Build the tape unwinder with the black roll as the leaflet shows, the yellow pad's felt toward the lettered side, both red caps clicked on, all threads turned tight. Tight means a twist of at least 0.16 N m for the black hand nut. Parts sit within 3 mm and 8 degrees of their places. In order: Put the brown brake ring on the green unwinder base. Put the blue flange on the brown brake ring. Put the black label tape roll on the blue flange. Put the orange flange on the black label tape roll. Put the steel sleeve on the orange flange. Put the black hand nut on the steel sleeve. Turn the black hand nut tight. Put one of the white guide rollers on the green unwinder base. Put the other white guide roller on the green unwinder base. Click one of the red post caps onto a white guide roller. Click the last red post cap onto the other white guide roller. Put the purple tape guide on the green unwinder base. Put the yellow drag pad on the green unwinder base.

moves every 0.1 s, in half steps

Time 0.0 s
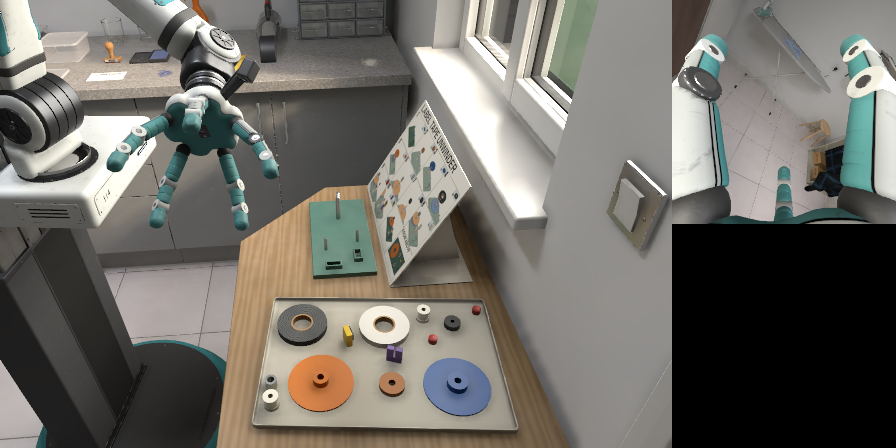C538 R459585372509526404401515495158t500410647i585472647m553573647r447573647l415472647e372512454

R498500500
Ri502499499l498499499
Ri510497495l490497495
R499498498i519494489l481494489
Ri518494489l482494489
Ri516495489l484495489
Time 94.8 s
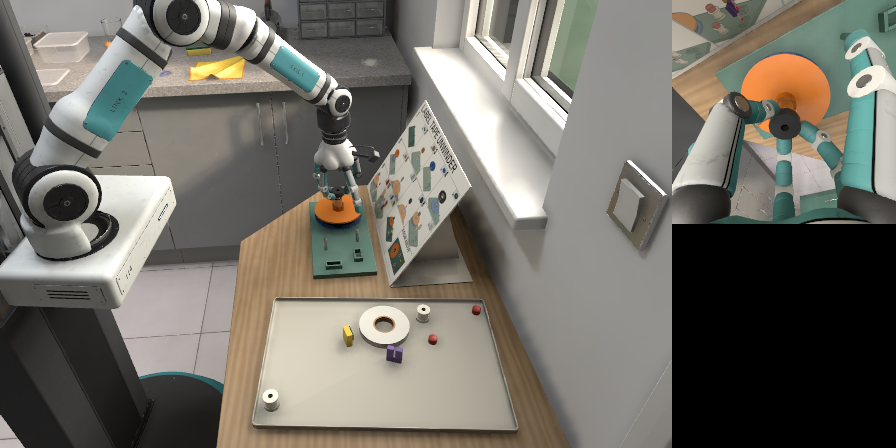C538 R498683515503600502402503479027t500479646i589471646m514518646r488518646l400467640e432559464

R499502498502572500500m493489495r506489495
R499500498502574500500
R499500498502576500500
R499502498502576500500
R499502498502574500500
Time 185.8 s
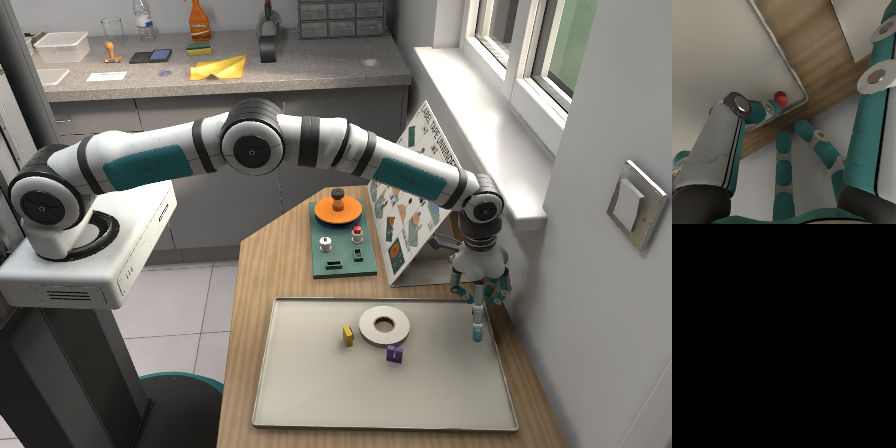C538 R573695432516599501599484505026t500479646i611464631m512517647r487517647l388464630e466599428

R490516500500504500500
R486536499498506500500
R488542499498506500500
R492532498500502500500
R494518499
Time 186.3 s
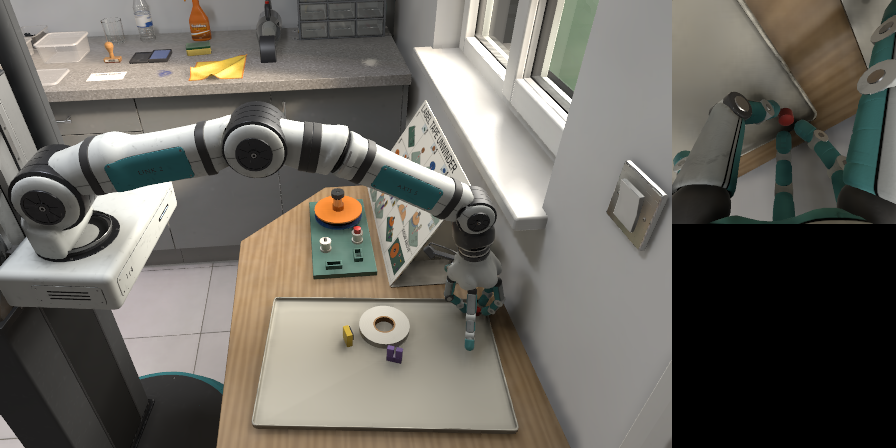C538 R571703433516599500599484502026t500479646i611464631m512517647r487517647l388464630e467601428

R497506497
hold
hold
Rt500503501i502499498m498497500r502497500
Rt500504501m497496500r503496500
Rt500504500m497496500r503496500
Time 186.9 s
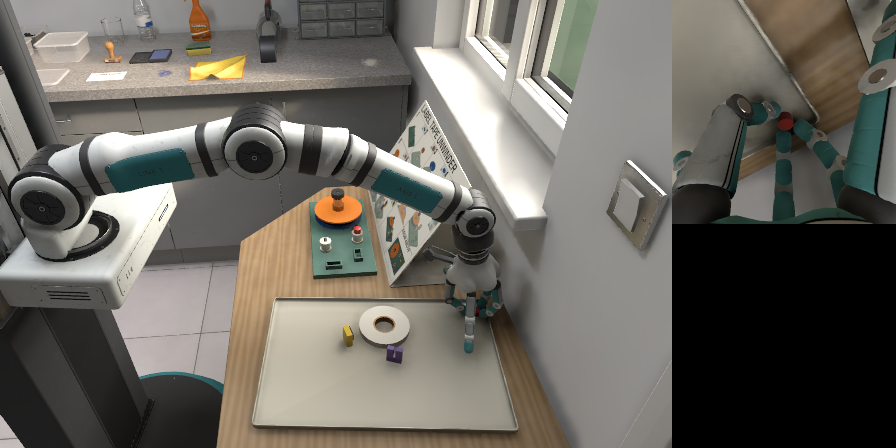C538 R571704432516599500599484502020t500482647i612464630m511515647r489515647l388464630e467602428

Rt500505500m497495500r504496500
Rt500505500i501500499m497495500r503496500
Rt500501500m499499499r501499499
Rt500506496i499500500m496495496r504495496l501500500
Rt500512492i497501503m493490492r507491493l503501503
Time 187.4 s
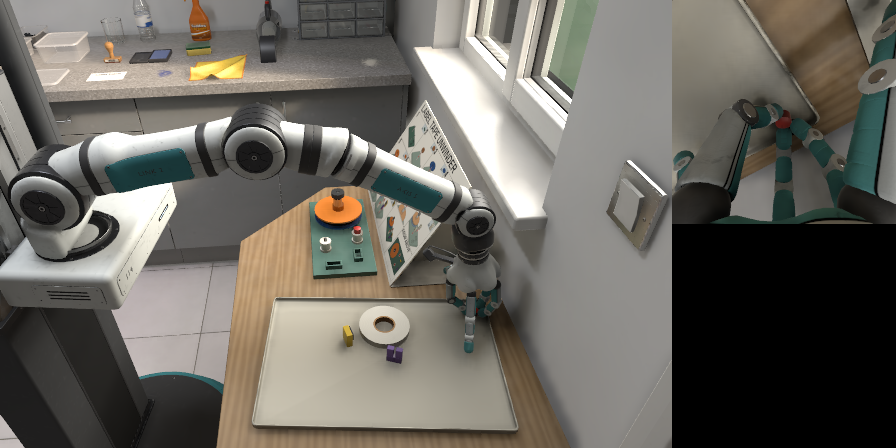C538 R571704432516599500599484502014t500485647i611464631m509512647r491512647l389464631e467602428

Rt500516490i494502505m491487491r509488491l506502505
Rt500514491i494502505m491488492l506502505
R496488499i494502505l506502505
R497472497i494502505l506502505
R489458493r508489493
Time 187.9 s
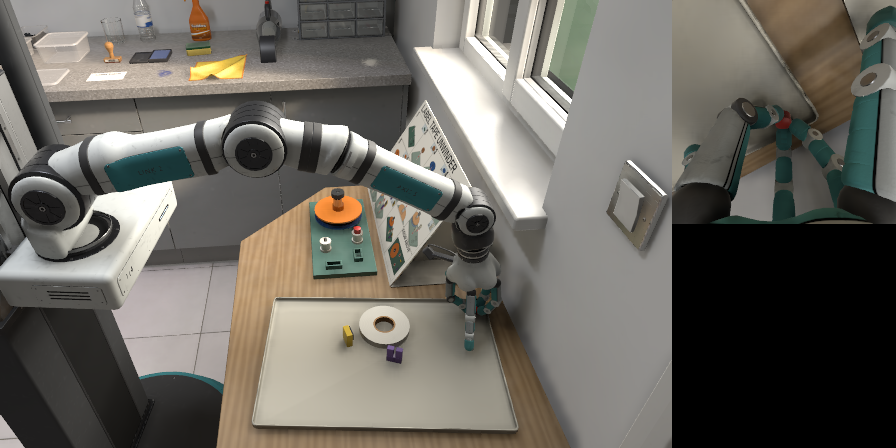C538 R571702432516599500599484502012t500486646i603467638m508511646r491511646l397467638e467600428

R475450484
R466452477
R463460475
R470476480
R484488490
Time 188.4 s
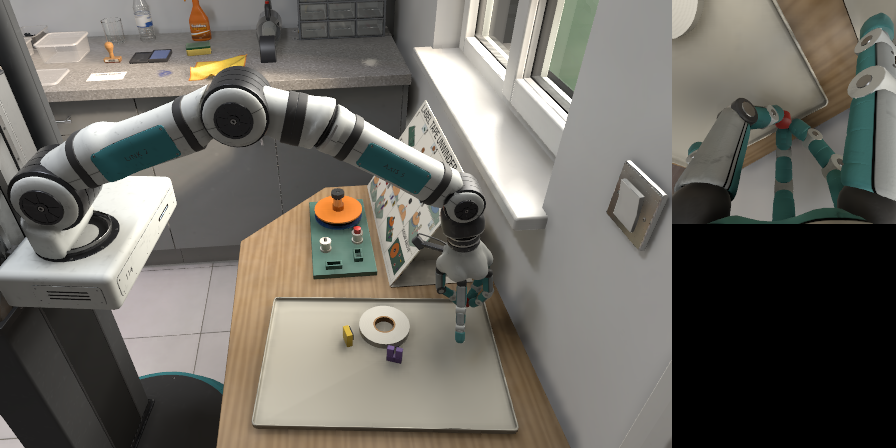C538 R563691428516599500599484502012t500486646i600468640m508511646r491511646l400468640e461584426

hold
hold
hold
R479494487
R459490474
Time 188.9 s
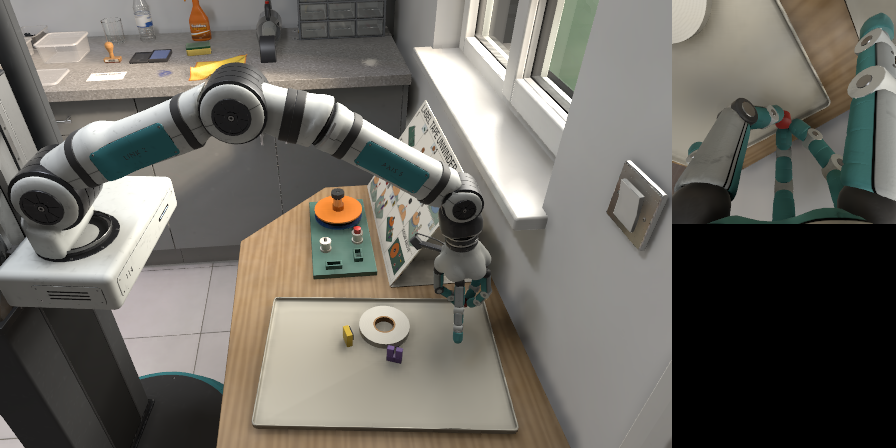C538 R562691427516599500599484502012t500486646i600468640m508511646r491511646l400468640e461583425

R438484460
R422484456500498500500
R408482463
R398480477500496502500
R398482504
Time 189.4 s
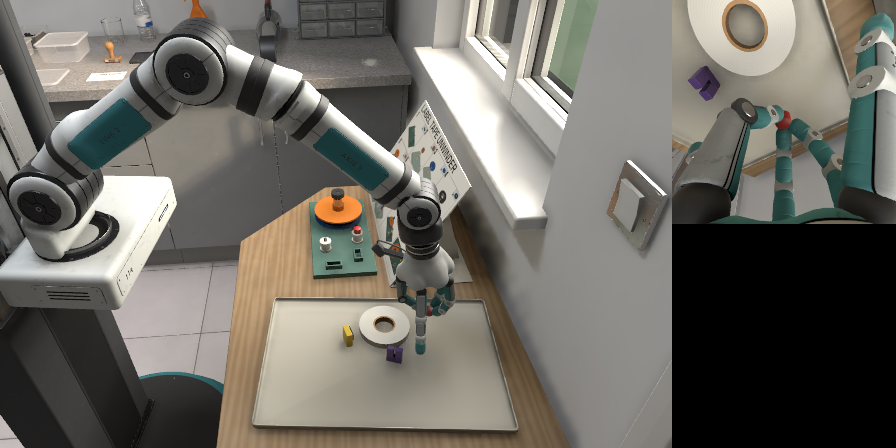C538 R541687418516599500599484504012t500486646i600468640m508511646r491511646l400468640e449564421

R404484532500496502500
R415488562
R427490579
R436494587502498500500
R441494591
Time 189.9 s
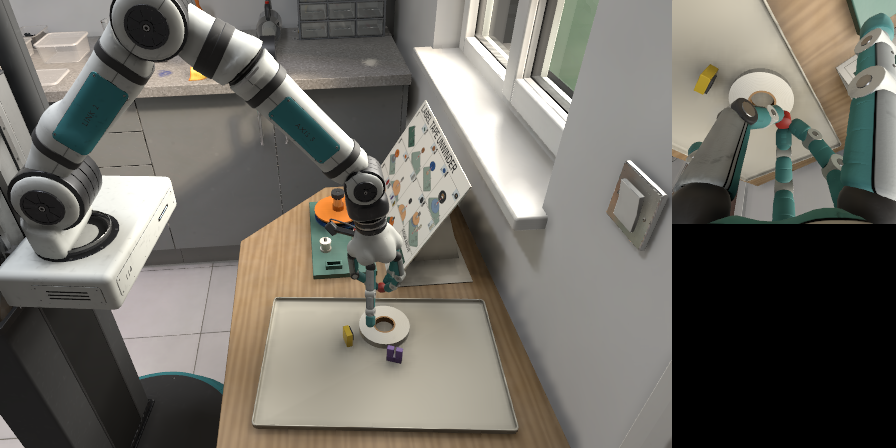C538 R519685434516599501598484506012t500486646i600468640m508511646r491511646l400468640e436552428

R443494591500498500500
R441492591500498502500
R441492591501498502500
R441494591502498500500
R441498591
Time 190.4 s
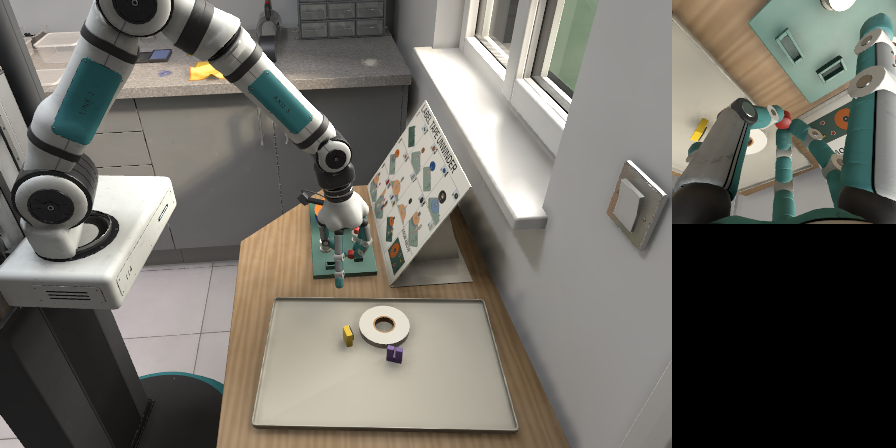C538 R504683459516599501598484508012t500486646i600468640m508511646r491511646l400468640e428547439

R443500589502496500500
R449508584
R455514576
R464522557500498500500
R476522539
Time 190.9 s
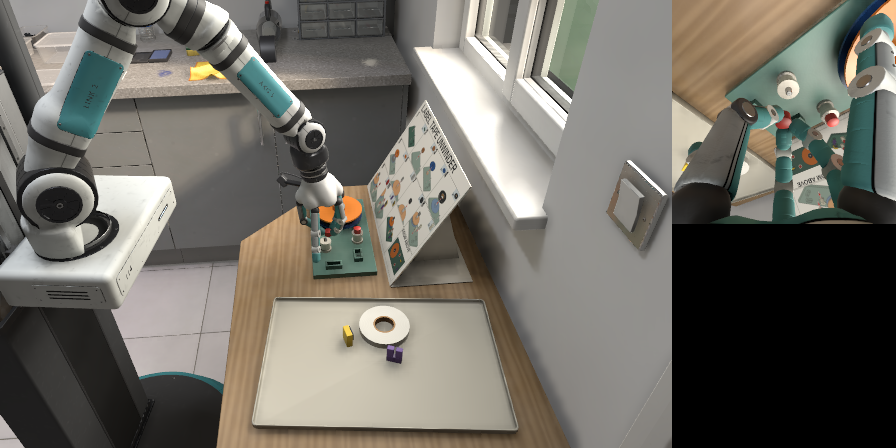C538 R492687480516599501598484510012t500486646i600468640m508511646r491511646l400468640e424547448

R487514519
hold
hold
R499498498
hold
R498500500
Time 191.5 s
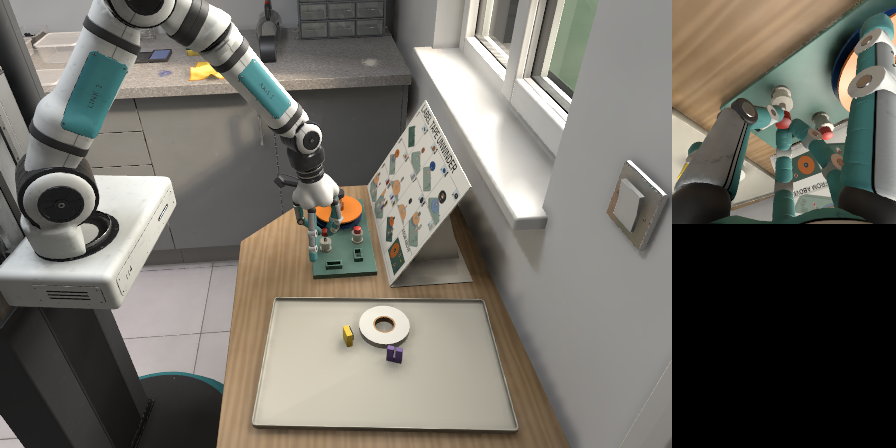C538 R491689483516599501598484510012t500486646i600468640m508511646r491511646l400468640e425548450

R498504500
R498508500
R496510499
R496510499
R499510498
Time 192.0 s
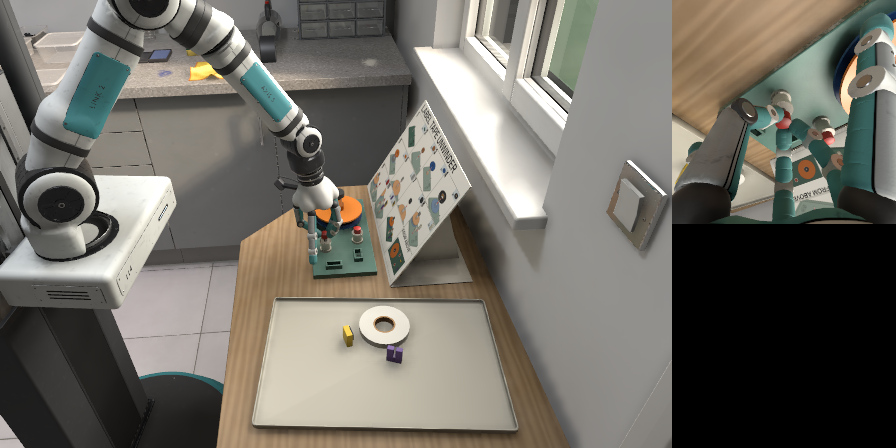C538 R490691483516599501598484510012t500486646i600468640m508511646r491511646l400468640e426549451

R499508498
R499504498
hold
hold
hold
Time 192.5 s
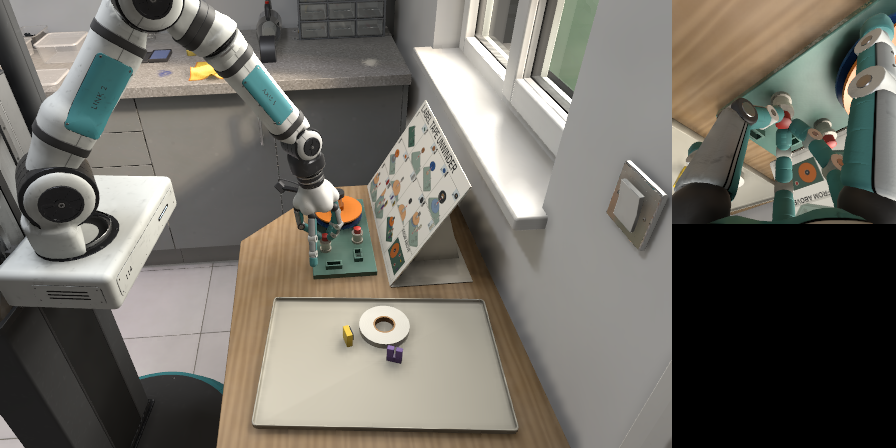C538 R490693483516599501598484510012t500486646i600468640m508511646r491511646l400468640e427550451

R498502500t500519487m488483486r512484487
R498504500t500521486m487482485r513483486
R499506498m487481485r513482486
R497508497
R497510497
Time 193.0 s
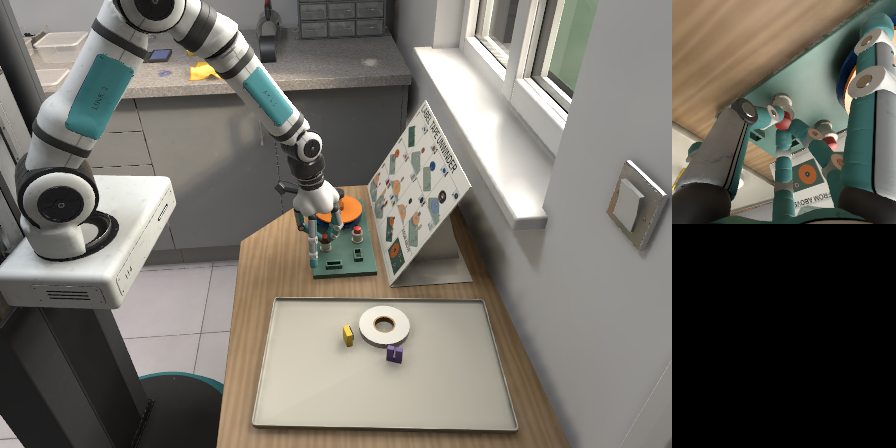C538 R491694483516599501598484510011t500486645i600468640m507511646r491511646l400468640e428550452

hold
R497508497t500521486r513483486
R497506497
R497498497
R497492497
R497492497
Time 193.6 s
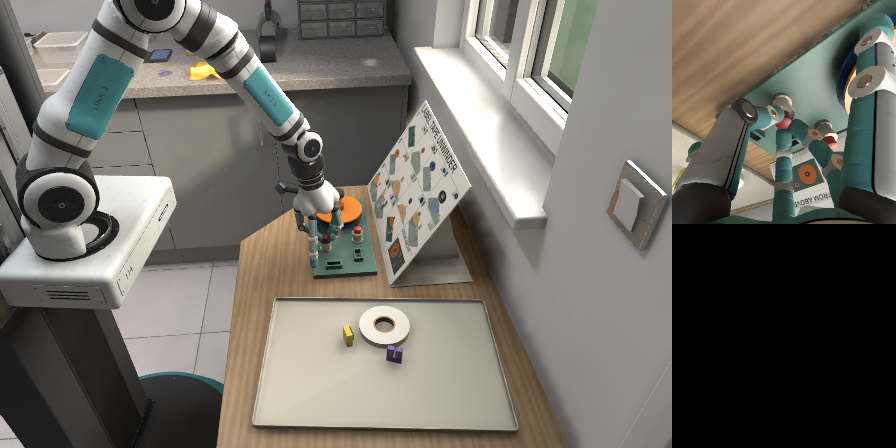C538 R491693483516599501598484510011t500486645i600468640m507511646r492511646l400468640e427550451

hold
hold
R499498498
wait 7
Rt500515490m491487490r509488491
Rt500505498m497496498r503496498
Rt500499500m500501500r500501500
hold
Rt500500499m500500499r500500499
Rt500500499m500500499r499500499
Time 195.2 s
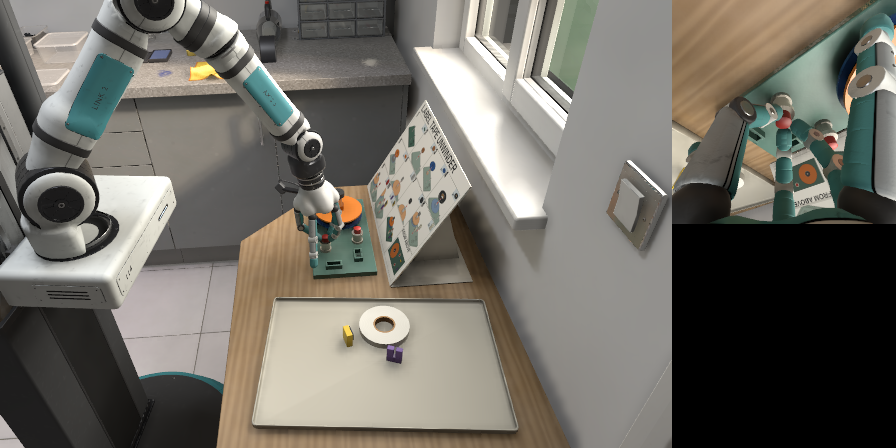C538 R491693483516599501598484510015t500484646i600468640m509513647r491513646l400468640e427550451

Rt500497499m502502499r498502499
Rt500496499m502503499r498503499
Rt500497500r498502500
Rt500499501i505498496m502503501r499502501l495498496
R498492500t500499501i507498495r499502501l493498495
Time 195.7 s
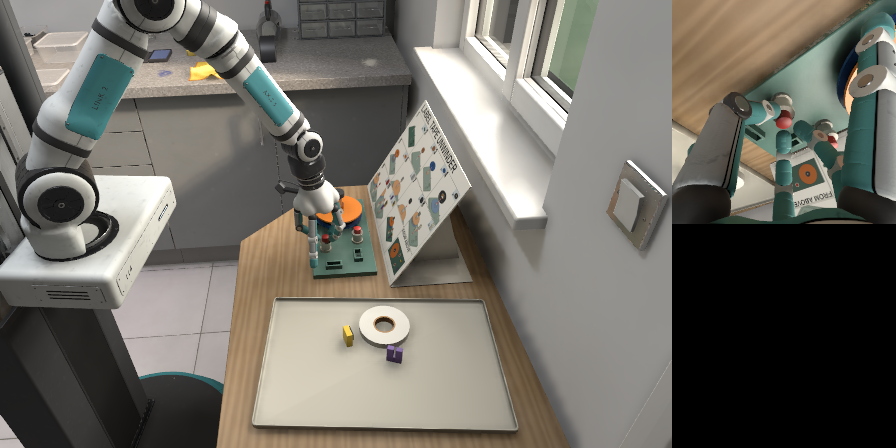C538 R491693483516599501598484510023t500480646i602467639m511516646r488515646l398467639e427550451

R498472500t500499501i507498494l493498495
R499450494502498500500i507498494l494498494
R506436475503490497500i507498494l496498496
R515438454504482493500i506498495l494498494
R522454442505476489500
